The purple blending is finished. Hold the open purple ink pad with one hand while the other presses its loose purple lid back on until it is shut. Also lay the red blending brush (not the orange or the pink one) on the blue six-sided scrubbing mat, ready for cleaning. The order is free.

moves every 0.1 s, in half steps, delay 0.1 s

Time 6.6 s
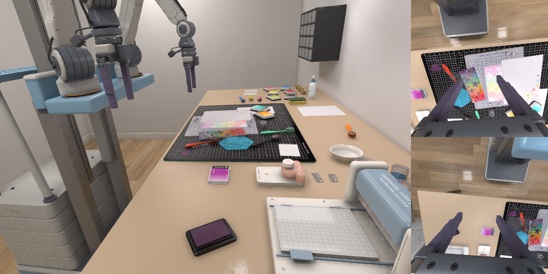C523 R441533400500600500516500599080e397425439 L480550512500600500516500599080e434431527

hold
L498506492499498503500
L497518479500494504500
L494536457499488510500
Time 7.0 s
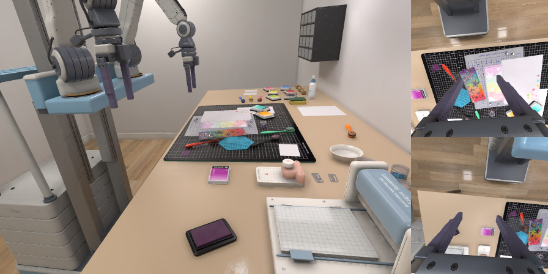C523 R441533400500600500516500599080e397425439 L480551512500600500516500599080e435431527

L494552437499480514480
L491566420499474519500
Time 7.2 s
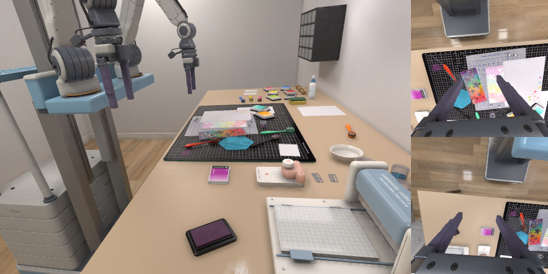C523 R441533400500600500516500599080e397425439 L479553509497600500512501599077e439434524

L489576407498472522500
L488582401498470522500
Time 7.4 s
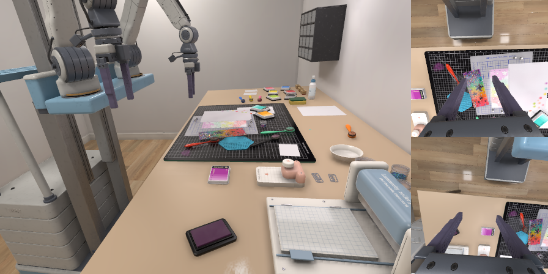C523 R441533400500600500516500599080e397425439 L479559502492600499505501600060e445438519

L488584399497470523500
L489584396497468523500
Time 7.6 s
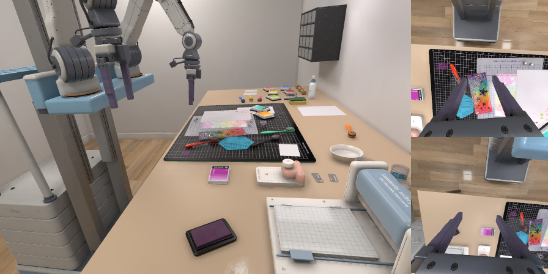C523 R441533400500600500516500599080e397425439 L478565495486599498497501600060e451443513

L489584396497468523500
L488582399497470523500
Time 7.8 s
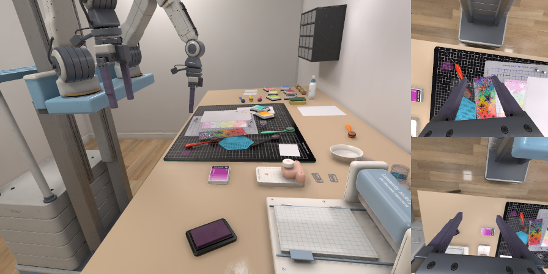C523 R441533400500600500516500599080e397425439 L477572486480598496488502599060e456450507

L490576405498472522500
L491564420496476518500
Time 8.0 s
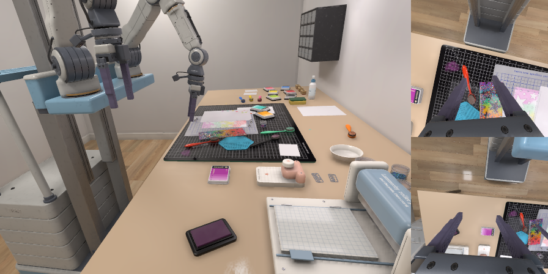C523 R441533400500600500516500599080e397425439 L476578478474596494480501598060e460457502

L494550437498480513500
L495532459498486508500
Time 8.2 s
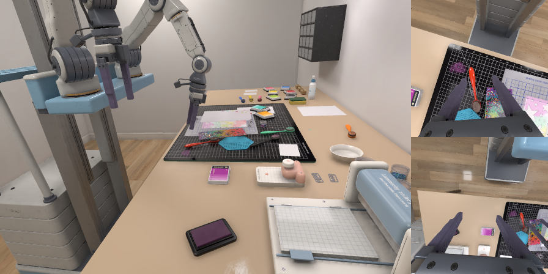C523 R441533400500600500516500599080e397425439 L476583472470595492474500596060e462462499

hold
hold
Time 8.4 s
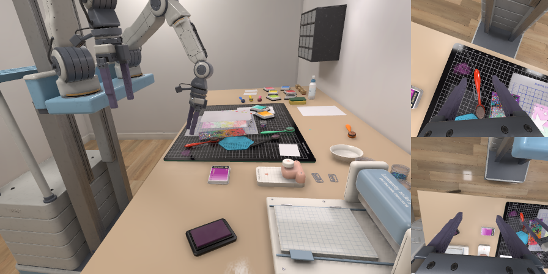C523 R441533400500600500516500599080e397425439 L475586469468594490470500595060e463465497

hold
hold
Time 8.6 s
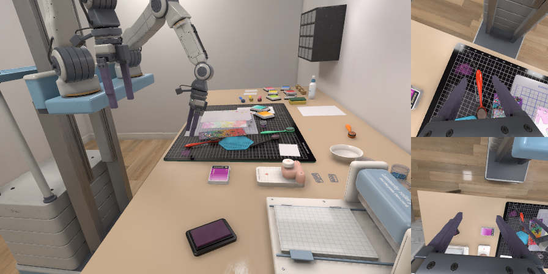C523 R441533400500600500516500599080e397425439 L475586468468594490469500595060e463465497

L500500500
L500500500500500500482
L500510500
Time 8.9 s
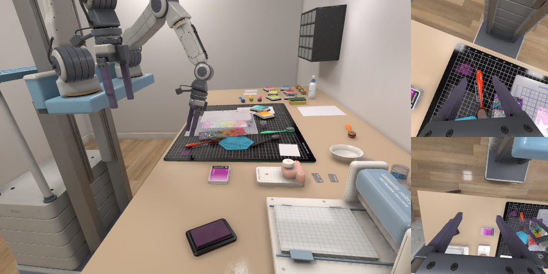C523 R441533400500600500516500599080e397425439 L475586468468594490469500595060e463465497

L499526498
L501548497500502500500
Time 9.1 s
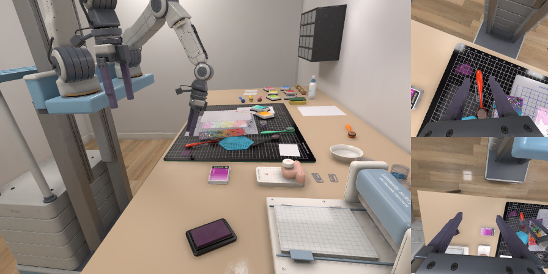C523 R441533400500600500516500599080e397425439 L475587468468594490469500595042e463466497

L501564497
L501566497
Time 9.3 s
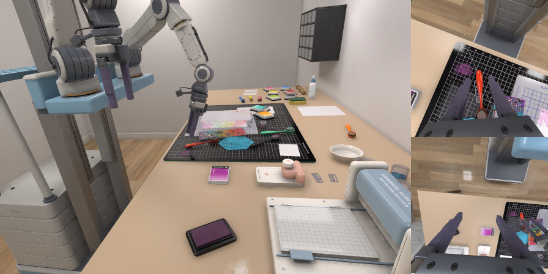C523 R441533400500600500516500599080e397425439 L475591468468594490470500595042e465469495

L499558498
L499542498
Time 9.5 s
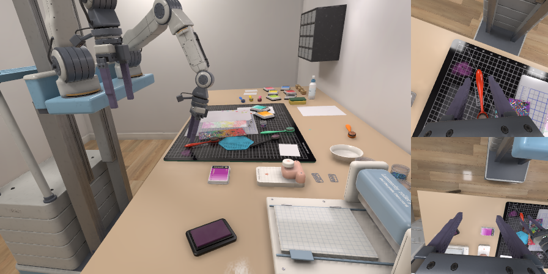C523 R441533400500600500516500599080e397425439 L475596468467594490470500595042e466473494

hold
hold
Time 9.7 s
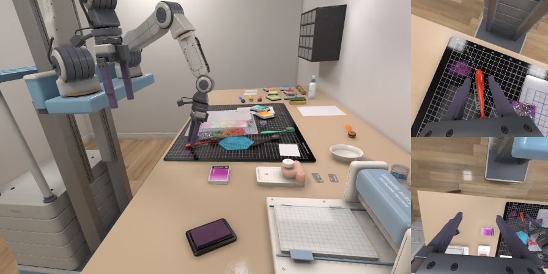C523 R441533400500600500516500599080e397425439 L475599467468594490470500595042e467475494

L500502500500500500460
L501500502500500500460
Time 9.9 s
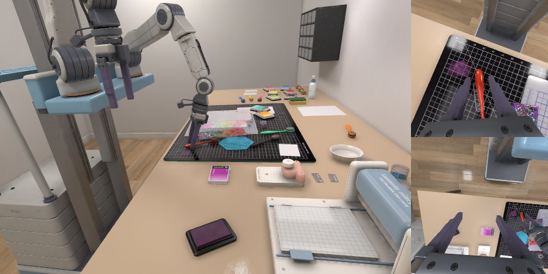C523 R441533400500600500516500599080e397425439 L475600467468594490470500595042e467476494

L501500502500500500467
hold
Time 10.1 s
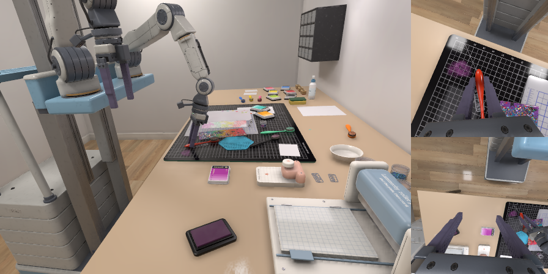C523 R441533400500600500516500599080e397425439 L475600467468594490470500595019e467476494

L500500500
L500490500
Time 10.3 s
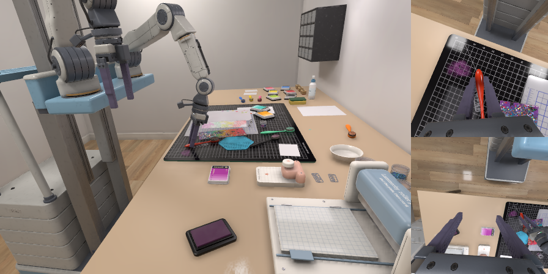C523 R441533400500600500516500599080e397425439 L475600468468594490470500595019e467476494

L500474500
L500460500
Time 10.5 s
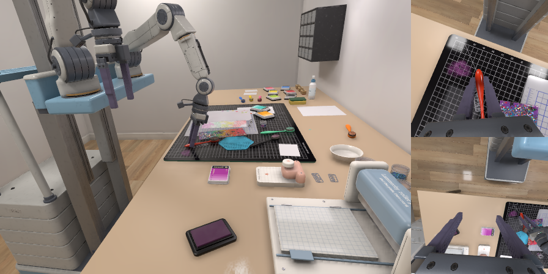C523 R441533400500600500516500599080e397425439 L475599468468594490470500595019e467475494

L500456500
L500462500
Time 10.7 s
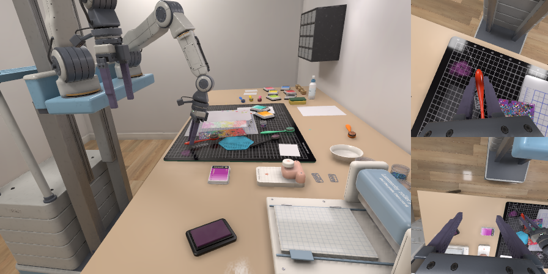C523 R441533400500600500516500599080e397425439 L475596468468594490470500595019e466472495

hold
hold
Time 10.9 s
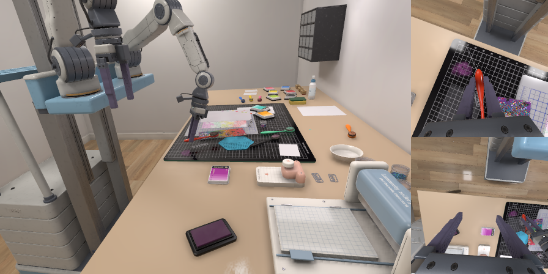C523 R441533400500600500516500599080e397425439 L475593468468594490470500595019e465470495

hold
hold
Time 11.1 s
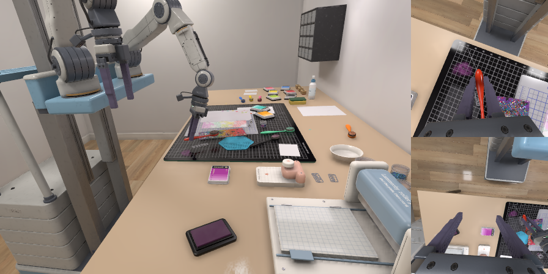C523 R441533400500600500516500599080e397425439 L475593468468594490470500595019e465470495

L522498502500508500500
L545498502500516500500
L584498505500526500500
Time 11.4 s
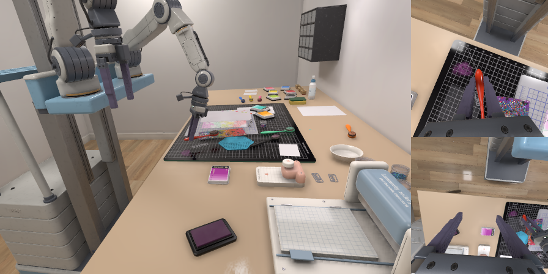C523 R441533400500600500516500599080e397425439 L477592468467594490472500596019e466471496

L611498508500534500500
L634498509500542500500
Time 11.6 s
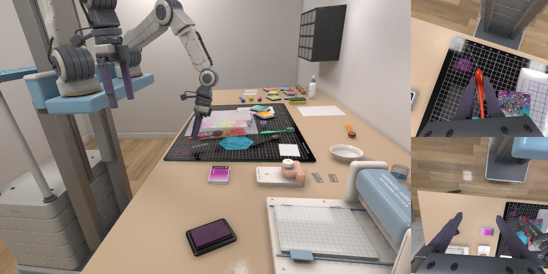C523 R441533400500600500516500599080e397425439 L483592468467594493479500598019e468475496

L642500511500546500500
L628512510500540500500
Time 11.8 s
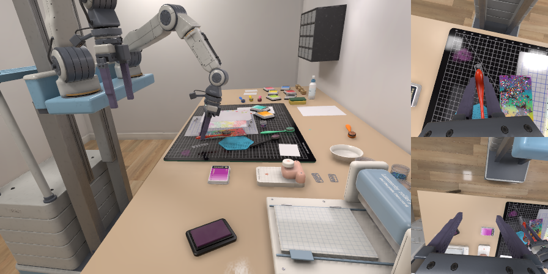C523 R441533400500600500516500599080e397425439 L493592469465594496490500599019e472482497

L604526510501532497500
L566538506501520497500
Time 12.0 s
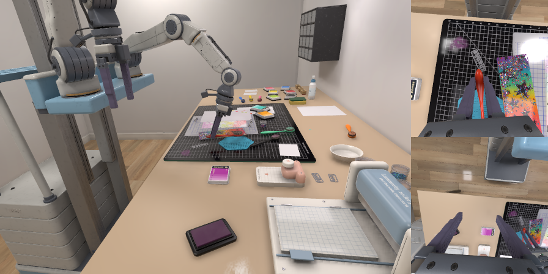C523 R441533400500600500516500599080e397425439 L504593470465594500501500600019e475491498

L534542504501512497526
L512532500
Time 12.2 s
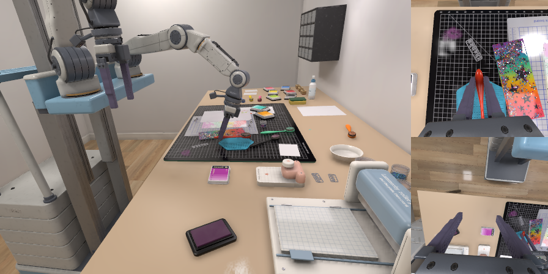C523 R441533400500600500516500599080e397425439 L509596470465594503507500600019e477498498

hold
L502508499
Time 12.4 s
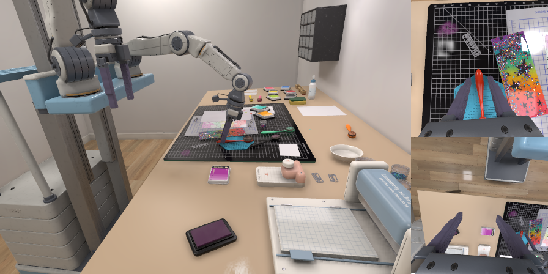C523 R441533400500600500516500599080e397425439 L510599470466594503508500600045e477500498

hold
hold
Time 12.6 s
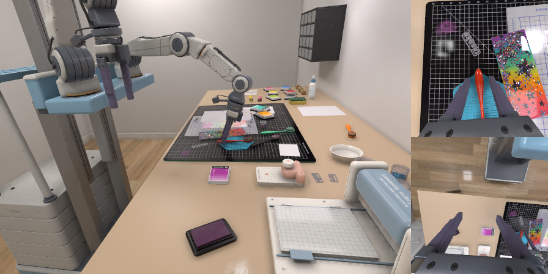C523 R441533400500600500516500599080e397425439 L510599470466594503509500600045e477501498

hold
R509512488501496497500 L500478500
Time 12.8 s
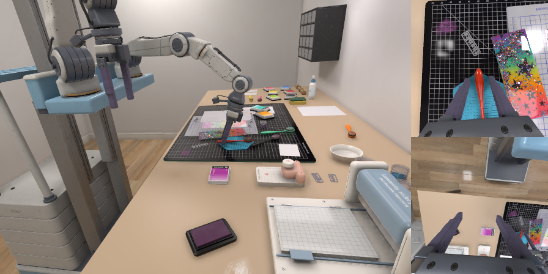C523 R441533400500600500516500599080e397425439 L510599470466594503508500600045e477501498

R521526476501494493500 L499454498
R537546456500488488500 L501420493497504499500
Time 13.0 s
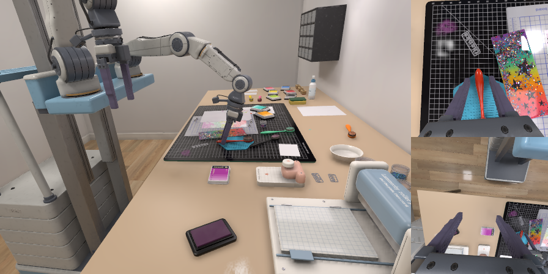C523 R442535399501600500515500599080e398426437 L510597470466594503508500600045e477498498

R551562439502484483500 L499402487494510497500
R561574426503480480500 L498418471489522493500
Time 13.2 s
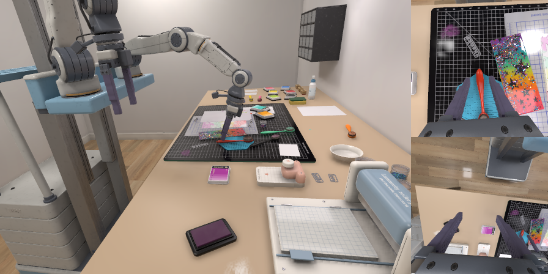C523 R445539395505600501511499599080e402427433 L510590469467594503510501599045e476493498

R566582419502478478500 L495452459484532488500
R572586416501478477500 L494484448482540485500
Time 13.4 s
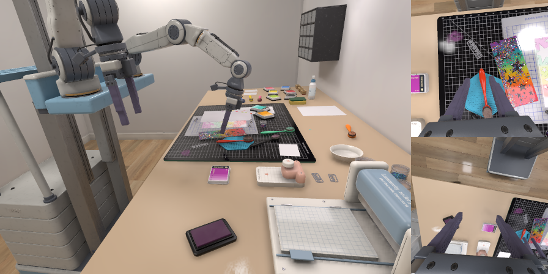C523 R450545389510599503505497600080e409430425 L510584467470595501517504598045e474487497

R572588416501478477500 L495502443479544484500
R571588414501478477500 L494506441479544484500
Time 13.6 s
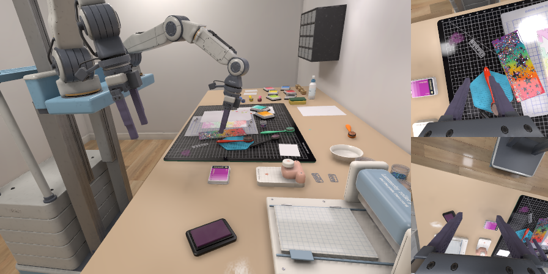C523 R456552382516599504499496600080e414434417 L509584462474597500529508595045e472485495

R571588414501476477500 L496508440479544484536
R572586416501476477500 L495510438478544482500
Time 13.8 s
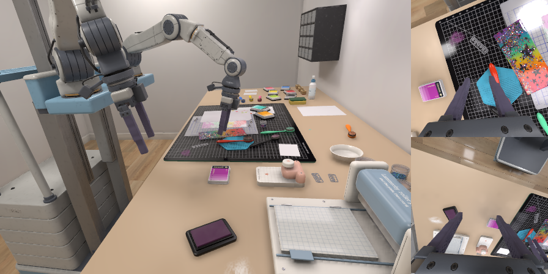C523 R462559376522597506492496600080e419440408 L509585458478597497541512591063e471484494

R573586415501476477500 L495510438477546483500
R573586415502478476500 L493510439477546483500
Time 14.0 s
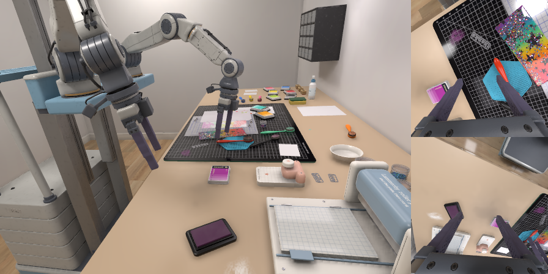C523 R467565369527596508485496599080e423447400 L508586453482598494552515584080e469483492

R572586416502478476500 L493508439477546483500
R572586416502478476500 L493508439479544484500
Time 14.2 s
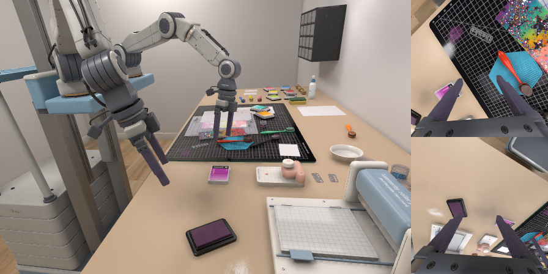C523 R473572363532594511479496598080e426455393 L508587448485598490563517576080e468483490

R573584417501478474500 L493506439479544484500
R570582421501478477500 L493508439479544484500
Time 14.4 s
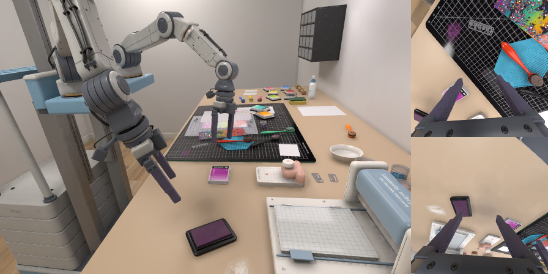C523 R479579356537592514473497596080e429465387 L508587443488598486572518567080e467483489

R564576427501480477500 L493508439478544482500
R553560440501482481500 L492508438477544483500
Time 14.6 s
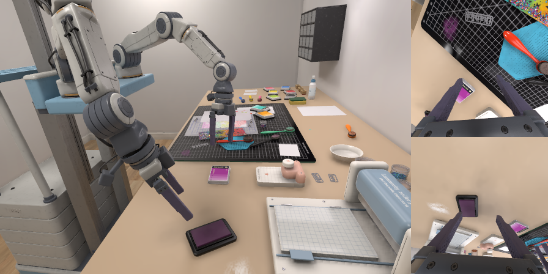C523 R484585350542589516467498594080e430475382 L507588439491598482581518556080e466483488

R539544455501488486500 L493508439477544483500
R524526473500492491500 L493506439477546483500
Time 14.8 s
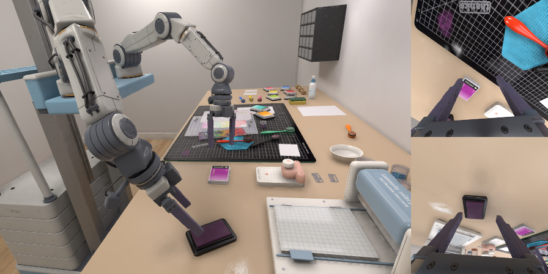C523 R488590346545587519463499593080e431483378 L506588434492597477587518545080e465484486

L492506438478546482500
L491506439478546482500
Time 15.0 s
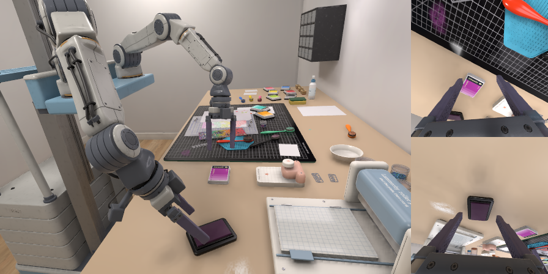C523 R489591344546587519462500592080e431486377 L506589429494596472593516533080e465485485

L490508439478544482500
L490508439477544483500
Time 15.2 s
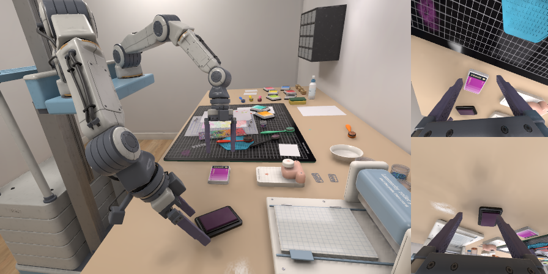C523 R489591344546587519462500592080e431486377 L505590424495594467597513520080e464486484

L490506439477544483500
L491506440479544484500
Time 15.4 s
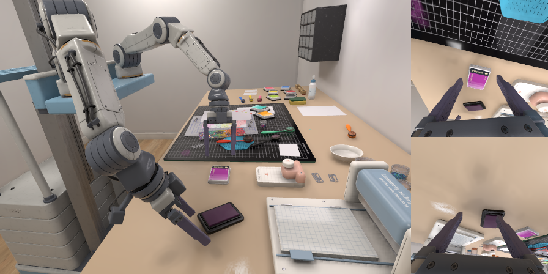C523 R489591344546587519462500592080e431486377 L504590419494592462599509508080e464488483

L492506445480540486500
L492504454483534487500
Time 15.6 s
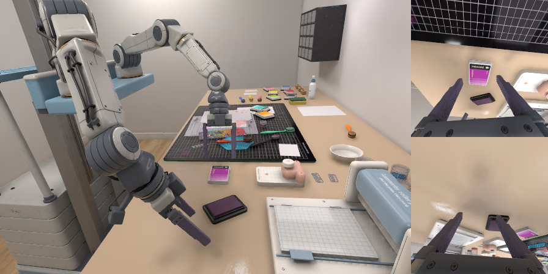C523 R489591344546587519462500592080e431486377 L504591415494591458600505496080e464491482

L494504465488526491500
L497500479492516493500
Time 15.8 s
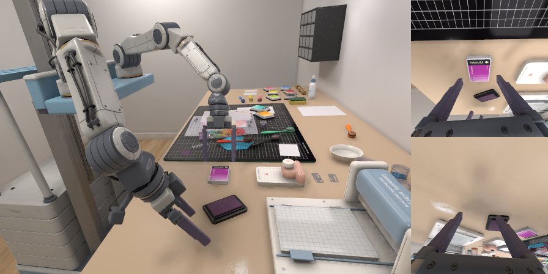C523 R489591344546587519462500592080e431486377 L503591411493589455599501487080e464492481

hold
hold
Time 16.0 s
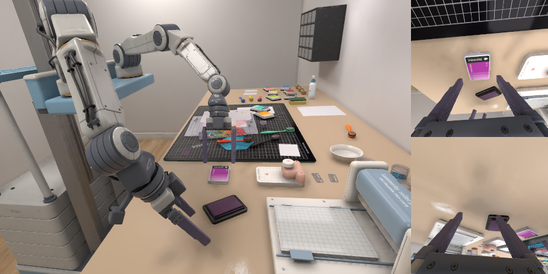C523 R489591344546587519462500592080e431486377 L503591410492588454599500484080e464493481

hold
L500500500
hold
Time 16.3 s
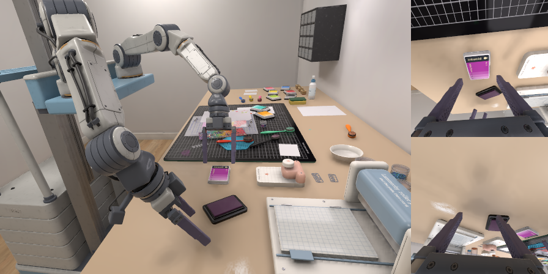C523 R489591344546587519462500592080e431486377 L503591410493588454599500484080e464493481

R502500503
R506500515
R513498532
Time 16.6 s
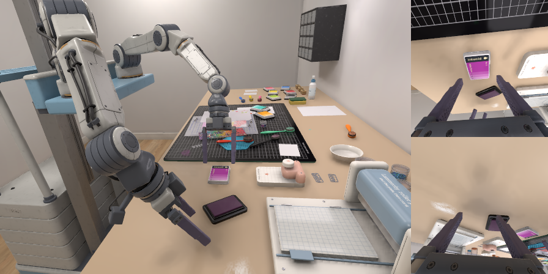C523 R489591345546587519462500592080e431486378 L503591410493588454599500484080e464493481

R524498558500498500500
R533498578
